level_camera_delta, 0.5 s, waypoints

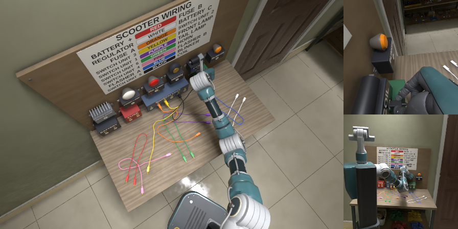R 145 945 584, -36 73 58, 93 25 26, 1, tips 11 35 124, 16 57 127, 6 45 62, -10 43 56, -22 41 51. Base. Camera 1127, 0 94 34, 100 0 0

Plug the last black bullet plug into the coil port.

R506499488500500500515t503487500i499511497m500498506r500498504l500499504
